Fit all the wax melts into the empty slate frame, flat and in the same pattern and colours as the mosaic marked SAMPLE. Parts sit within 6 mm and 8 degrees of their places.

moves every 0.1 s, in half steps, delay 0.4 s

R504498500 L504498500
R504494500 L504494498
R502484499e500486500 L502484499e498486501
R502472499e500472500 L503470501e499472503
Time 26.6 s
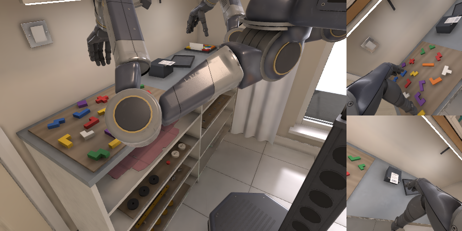C534 R528548498500600500435500576096t515488623i521606624m504606625r487607622l472604602e554546423 L452551400500600500565500424096t515512623i521394624m504394625r487393622l472396602e482549321

R504460500e501462502 L504458500e499460503
R504450500e500454504 L506448499e497454504
R504450500e499454503 L504448500e497454504
R504456500e500458500 L503456501e498458501
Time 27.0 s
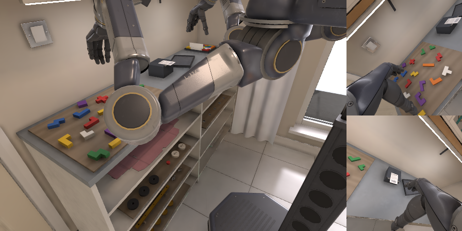C534 R528546498500600500435500576096t515488623i521606624m504606625r487607622l472604602e554545423 L452548400500600500565500424096t515512623i521394624m504394625r487393622l472396602e481548321

R504460498e500462500 L502460499e500462500
R502462499e500462500 L502460499e500462500
R503462501e500462500 L504460498e501462502
R504458500e501460502 L504458500e501460502
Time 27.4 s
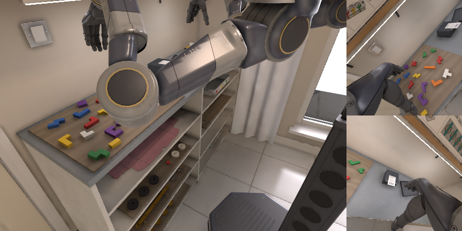C534 R528535498500600500435500576096t515488623i521606624m504606625r487607622l472604602e554535423 L452538400500600500565500424096t515512623i521394624m504394625r487393622l472396602e481538322

R504456500e501458502 L504456500e499458503
R504456500e500456500 L504456500e498458501
R504458498e500460500 L504458500e498460501
R504466498e500466500 L502466499e500466500
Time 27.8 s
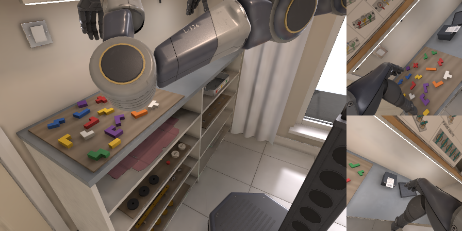C534 R528527498500600500435500576096t515488623i521606624m504606625r487607622l472604602e554526423 L452529400500600500565500424096t515512623i521394624m504394625r487393622l472396602e481529321

R503478501e501474497 L502476499e504476498
hold
R504498498
hold
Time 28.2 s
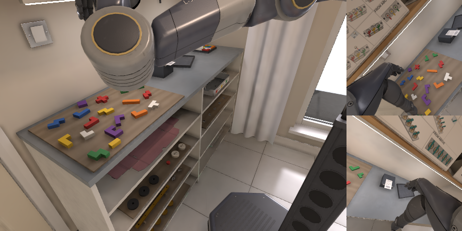C534 R528517498500600500435500576096t515488623i521606624m504606625r487607622l472604602e554516423 L452520400500600500565500424096t515512623i521394624m504394625r487393622l472396602e481519321

hold
hold
hold
Li499500500m500508500r500502501
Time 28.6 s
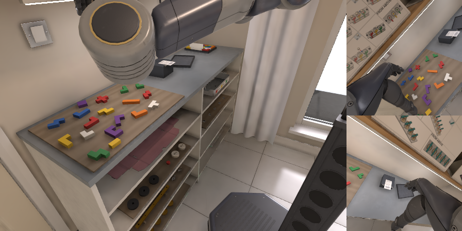C534 R528516498500600500435500576096t515488623i521606624m504606625r487607622l472604602e554513423 L452518400500600500565500424096t515512623i521394624m504394625r487393622l472396602e482516321

Li497500500m500530494r500525500l501510505
L504498500i495500500m501553474r501555484l504540505
Li495500500m502551453r502559458l507562483
Lm502530457r502538446l506552457
Lm501509475l503524456
Lr501501484l500502475
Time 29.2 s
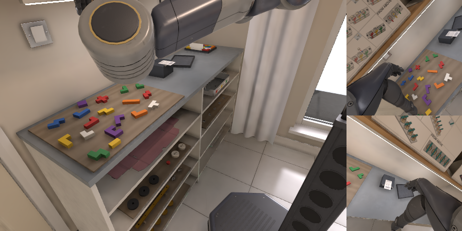C534 R528516498500600500435500576096t515488623i521606624m504606625r487607622l472604602e554513422 L452518400500600500565500424096t515512623i520394624m504406625r488400623l472398603e482516321

Lr500500496l500499491
Lr500500499l500499497
hold
Ll501500499
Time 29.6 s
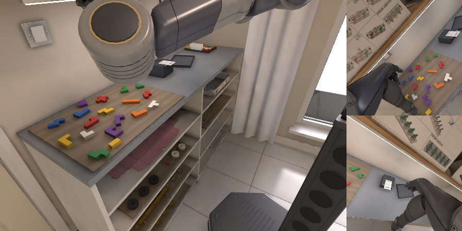C534 R528516498500600500435500576096t515488623i521606624m504606625r487607622l472604602e554513423 L452518400500600500565500424072t515512623i515395624m506456576r490460570l479462569e482516321

L504498498
L498502492498496501500
L490506485497492504500e504514503
L481510476497488504500e506522504
L476516465495484503500e508528503
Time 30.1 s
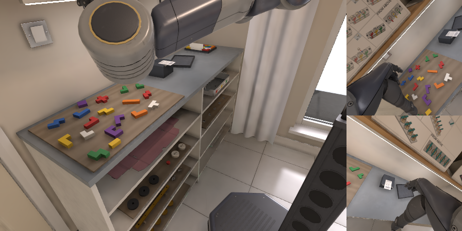C534 R528516498500600500435500576096t515488623i521606624m504606625r487607622l472604602e554513423 L452518400500600500565500424072t515512623i515395624m506456575r490460566l479461560e482516321

L470522452493478503500e512534501
L468528442493472503500e516542501
L469534431490468503500e520546504
L472540420487464502500e522550505
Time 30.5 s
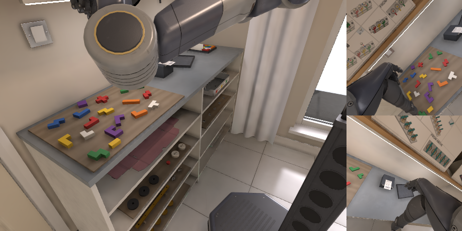C534 R528516498500600500435500576096t515488623i521606624m504606625r487607622l472604602e554513422 L448520395499600498570499429072t515512623i515395624m506456575r490460566l479461560e483519321

L476546409484458499500e526552507
L484550403485454496500e529556510
L494550405490452498500e537562516
L502546412496448502500e542568526
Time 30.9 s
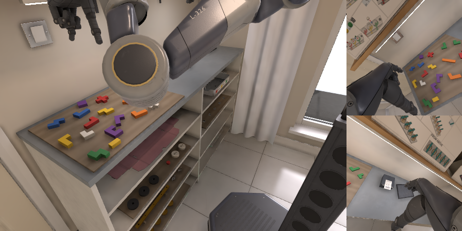C534 R528516498500600500435500576096t515488623i521606624m504606625r487607622l472604602e554513422 L441526383498600492582497443072t515512623i515395624m506456575r490460566l479461560e486528321

L507538428506444508500e544570541
L507534441515440513500e549570554
L506536448524434513500e550564562
L511544450529432510500e553556563
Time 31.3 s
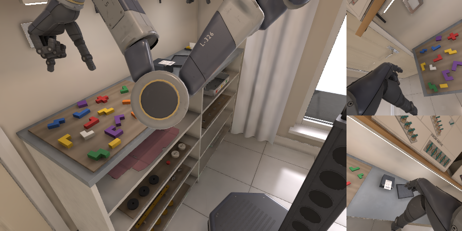C534 R528516498500600500435500576096t515488623i521606624m504606625r487607622l472604602e554513422 L437539360505599484598491480072t515512623i515395624m506456575r490460566l479461560e493541323

L520556441528430507500e558550559
L531564431523430502500e558542552
L544570425514432497500e559536547
L555572422509434496500e560530542
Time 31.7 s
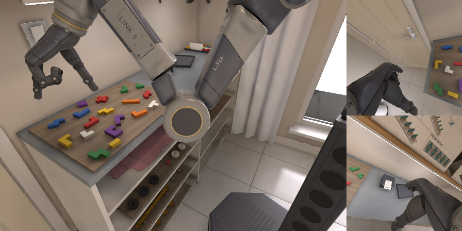C534 R528516498500600500435500576096t515488623i521606624m504606625r487607622l472604602e554513423 L438548347502600501596498527072t515512623i515395624m506456575r490460566l479461560e504556334

L568568420502436495500e561524535
L575562421497442493500e560520527
L579554424492448493500e554514520
L579546428489452492500e550510516
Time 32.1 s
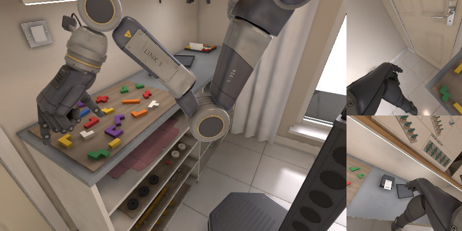C534 R528516498500600500435500576096t515488623i521606624m504606625r487607622l472604602e554513422 L446563332496599517570491571072t515512623i515395624m506456575r490460566l479461560e517566346

L575536435487458491500e543508510
L569526444488466493500e537506507
L558518454488474495500e529504506
L546510467490480494500
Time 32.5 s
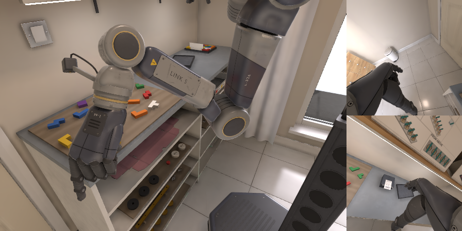C534 R528516498500600500435500576096t515488623i521606624m504606625r487607622l472604602e554513422 L462576315495599512533490594072t515512623i515395624m506456575r490460566l479461560e531571352

L533506477494486496500
L518502487
L507500497497498499500
hold
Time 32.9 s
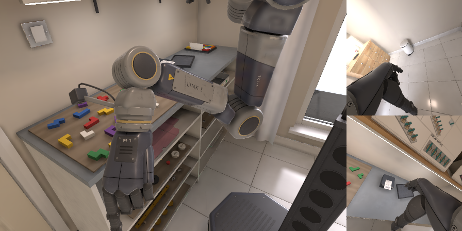C534 R528516498500600500435500576096t515488623i521606624m504606625r487607622l472604602e554513423 L476582303499600503508498600072t515512623i515395624m506456575r490460566l479461560e540572354

hold
hold
hold
L504498498
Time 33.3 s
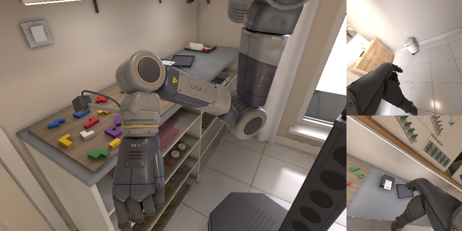C534 R528516498500600500435500576096t515488623i521606624m504606625r487607622l472604602e554513423 L479583300500600500503500600072t515512623i515395624m506456575r490460566l479461560e542572354

L506496499
hold
hold
hold
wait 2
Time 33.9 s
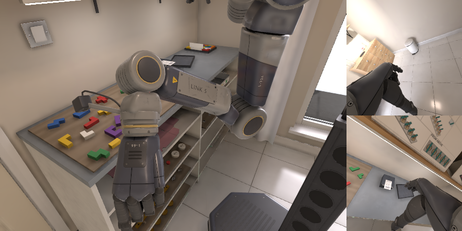C534 R528516498500600500435500576096t515488623i521606624m504606625r487607622l472604602e554513423 L480582300500600500504500600072t515512623i515395624m506456575r490460566l479461560e542572354

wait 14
R519502502 Lt500495502i500511502
R538506506 Lt500488501i500518498
R558514510 Li500516496
R576520510 Lt500489499i500512488
R590530512 Lt500490494i501511485
R598538510 Lt500488487i501511488
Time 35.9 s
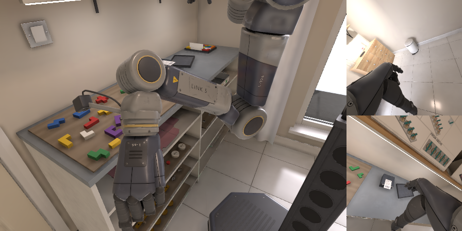C534 R530516499500600500435500576096t515488623i521606624m504606625r487607622l472604602e554513423 L480582301500600500504500600066t515510624i515401625m506456575r490460566l479461560e542572354

R598546506e509524514 Lt500489484i501508494
R595552503e503508501 Lt501489488i501502499
R591560500e506514504 Lt499498499i500504499l500500499
R588566497e512528512 Lt500492501i502511497m500500497r500500498l500500498
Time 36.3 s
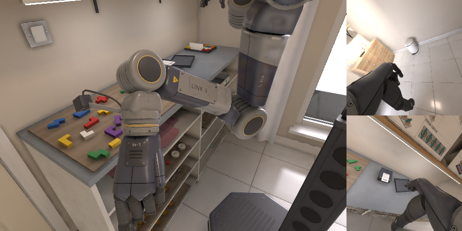C534 R547522501500600500435500576096t515488623i521606624m504606625r487607622l472604602e556518426 L480582301500600500504500600040t515493621i516422611m506456575r490460566l479461560e542572354

R584570495e518540514 Lt500498498i500501500m500500499r501500500l500500499
R579574493e520544510 Lt501500496m500500501r500500501
R574578488e522544505 Lt501502497m500500502r500500501l500500501
R571582486e524546499 Lt501498499
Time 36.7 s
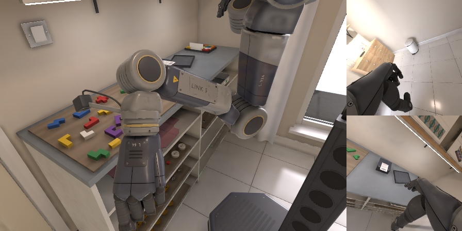C534 R568534502500600500435500576096t515488623i521606624m504606625r487607622l472604602e557522427 L480582300500600500504500600026t516483610i517428607m506456574r490460566l479461560e542572354

R565584484e526548494 Lt500497500
R560586482e528546489
R557590481e527542482
R554592478e527538478
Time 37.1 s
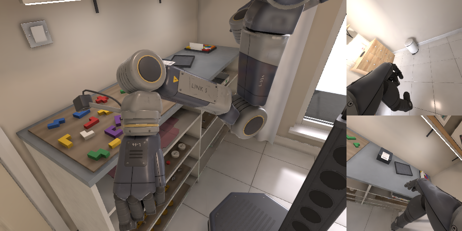C534 R585552500500600500435500576096t515488623i521606624m504606625r487607622l472604602e562532429 L480582301500600500504500600025t516482606i517428607m506456574r490460566l479461559e542572354

R551592477e524534477
R547592477e522528481
R543594475e520522481
R541596474e519520484
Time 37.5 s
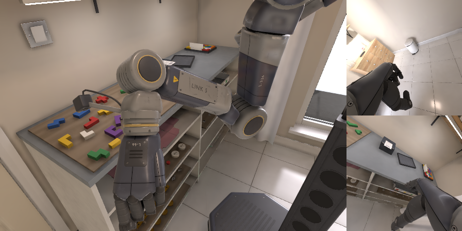C534 R598572496500600500435500576096t515488623i521606624m504606625r487607622l472604602e568542427 L480582301500600500504500600022t516479606i517428608m506456575r490460566l478461560e542572354

R540598472e517518489
R537598471e517516494
R535596472e518516496
R533598471e521518498
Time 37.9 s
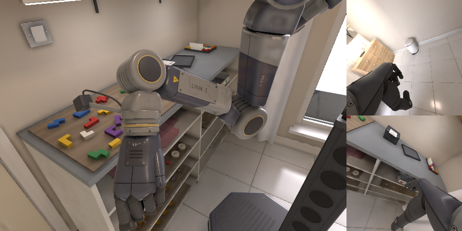C534 R608593491500600500435500576096t515488623i521606624m504606625r487607622l472604602e573548422 L480582301500600500504500600022t516479606i517428608m506456575r490460566l478461560e542572354

R530598470e522520500
R527598469e526522503
R525598470
R525598470
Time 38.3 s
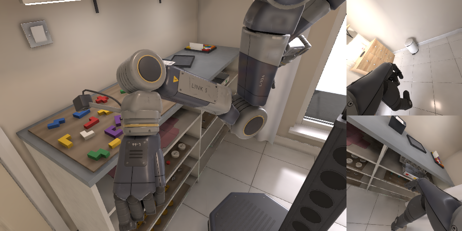C534 R615615485500600500435500576096t515488623i521606624m504606625r487607622l472604602e577552421 L480582301500600500504500600022t516479606i517428608m506456575r490460566l478461560e542572354

R524600468e531520523
R524600466e527512556
R520598468e534514557
R518596469500498500500e548524526
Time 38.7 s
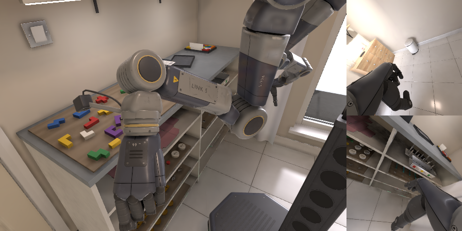C534 R621637478500600500435500576096t515488623i521606624m504606625r487607622l472604602e583557421 L480582301500600500504500600022t516479606i517428608m506456575r490460566l478461560e542572354

R516584470
R513568476
R507550483
R505532487
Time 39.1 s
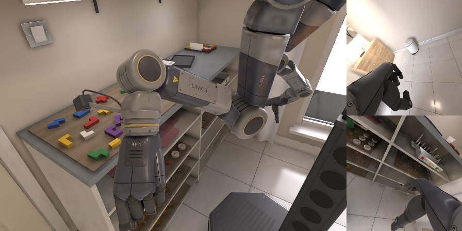C534 R626660471500600500436500576096t515488623i521606624m504606625r487607622l472604602e590562430 L480582301500600500504500600022t516479606i517428608m506456575r490460566l478461560e542572354

R504514494
hold
R500500500
hold
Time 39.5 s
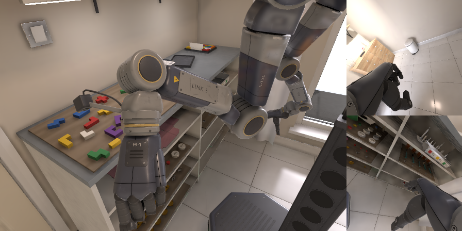C534 R628674466500600500435500576096t515488623i521606624m504606625r487607622l472604602e601567429 L480582300500600500504500600022t516479606i517428608m506456575r490460566l478461560e542572354

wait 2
B503499497
B511497487
B522493472
B533490458
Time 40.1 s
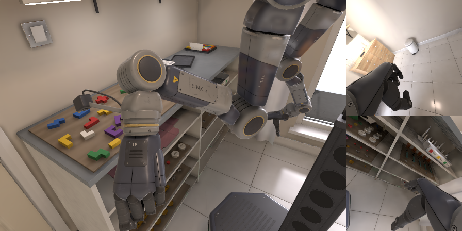C534 R628675466500600500435500576096t515488623i521606624m504606625r487607622l472604602e603568428 L480582301500600500504500600022t516479606i517428608m506456575r490460566l478461560e542572354

B542486448
B549484439
B553482433
B555481431
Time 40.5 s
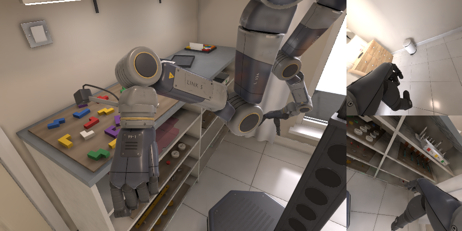C534 R631675468500600501438499579096t515488623i521606624m504606625r487607622l472604602e603568433 L475583309500600501508499600022t516479606i517428608m506456575r490460566l478461560e539572361

B554481432
B550483436
B545485444
R501498497500500500500 B537488454
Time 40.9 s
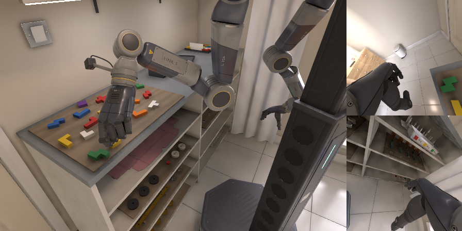C534 R640675483500600500454500589096t515488623i521606624m504606625r487607622l472604602e607568452 L458582356500600500526500597022t516479606i517428608m506456575r490460566l478461560e531572393

B527491466
R500498496 B516495479
hold
hold
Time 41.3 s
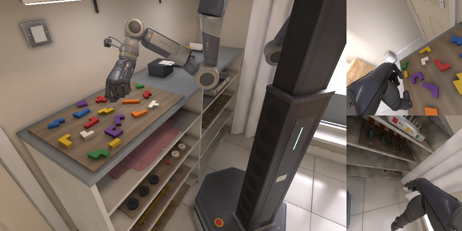C534 R654675496500600500472500596096t515488623i521606624m504606625r487607622l472604602e615568472 L450582407500600499545501590022t516479606i517428608m506456575r490460566l478461560e529572429

hold
hold
hold
hold
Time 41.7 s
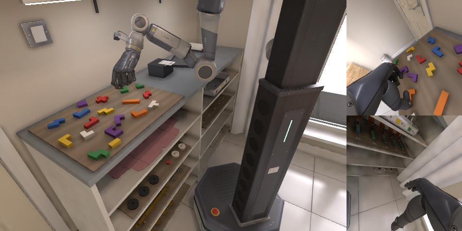C534 R660675499500600499479501598096t515488623i521606624m504606625r487607622l472604602e619568478 L451582425500600499551501586022t516479606i517428608m506456575r490460566l478461560e531572442

hold
hold
hold
L500502491500494500500
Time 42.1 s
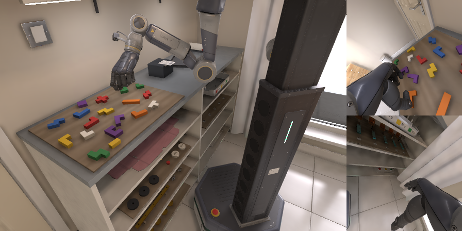C534 R659675499500600500479500598096t515488623i521606624m504606625r487607622l472604602e619568478 L450582424500600500551500586022t516479606i517428608m506456575r490460566l478461560e530572442

L501502484500488500500
L500504478500482500500
L500506469500476500500
L500510460500470500500
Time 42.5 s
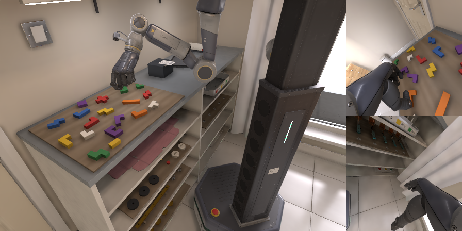C534 R659675499500600500479500598096t515488623i521606624m504606625r487607622l472604602e619568478 L450582424500600500551500586022t516479606i517428608m506456575r490460566l478461560e530572442

L500510453500466500500
L500510453500466500500
L500510455500464500500
L501510457500464500500
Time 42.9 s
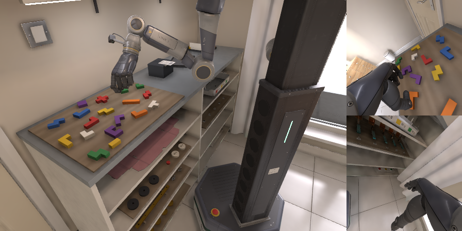C534 R659675499500600500479500598096t515488623i521606624m504606625r487607622l472604602e619568478 L450584420500600500539500592022t516479606i517428608m506456575r490460566l478461560e528572443

L500510455500464500500
L500510455498464501500
L501510457498466501500
L501510457500466500500
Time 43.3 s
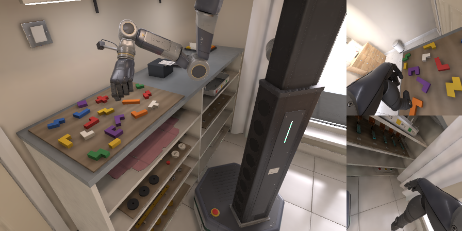C534 R659675499500600500479500598096t515488623i521606624m504606625r487607622l472604602e619568478 L450586410500600500512500599022t516479606i517428608m506456575r490460566l478461560e522571446

L501510457500464500500
L500510458500464500500
L500510460500464500500
L500510460500464500500
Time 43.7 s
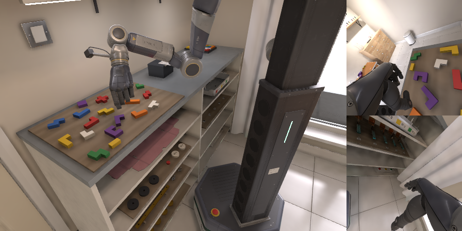C534 R659675499500600500479500598096t515488623i521606624m504606625r487607622l472604602e619568478 L450589400500600500485500599022t516479606i517428608m506456575r490460566l478461560e515569448

L502510459498466501500
L500510460498466501500
L501510462501464502500
L501510462501464502500
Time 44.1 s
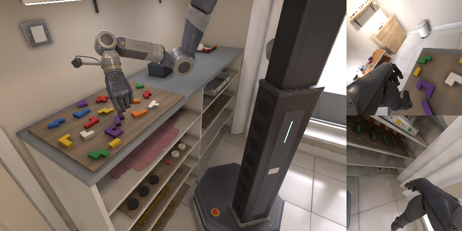C534 R659675499500600500479500598096t515488623i521606624m504606625r487607622l472604602e619568478 L450591391501600500458500591022t516479606i517428608m506456575r490460566l478461560e505566448

L500510462500466500500
L499508467500470500500
L500506473498476501500
L502504481498484501500
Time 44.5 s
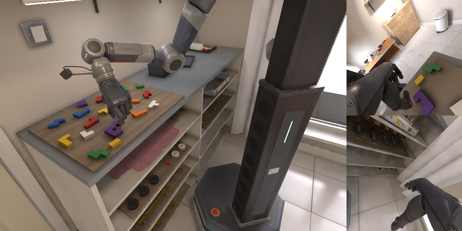C534 R659675499500600500479500598096t515488623i521606624m504606625r487607622l472604602e619568478 L449594383500600500435500576022t516479606i517428608m506456575r490460566l478461560e495561446

L503502488500490500500
L502500495500494500500
hold
hold
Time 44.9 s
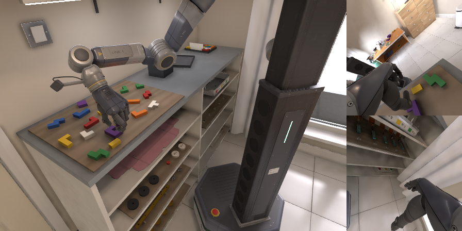C534 R659675499500600500479500598096t515488623i521606624m504606625r487607622l472604602e619568478 L449596375500600500419500559022t516479606i517428608m506456575r490460566l478461560e487556441

hold
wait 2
L496518502501504502500
L491536504501510502500
L491538504500510500500
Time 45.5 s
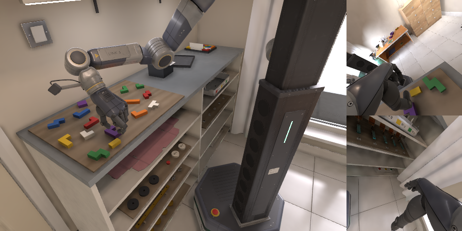C534 R659675499500600500479500598096t515488623i521606624m504606625r487607622l472604602e619568478 L449596374500600500416500554022t516479606i517428608m506456575r490460566l478461560e485555439

L493532503500508500500
L496520502
L500506500501502502500
hold
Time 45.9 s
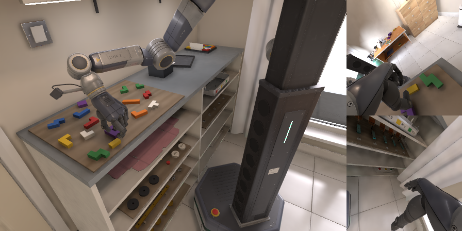C534 R659675499500600500479500598096t515488623i521606624m504606625r487607622l472604602e619568478 L447602375500600500419500558022t516479606i517428608m506456575r490460566l478461560e486555440

hold
hold
hold
hold
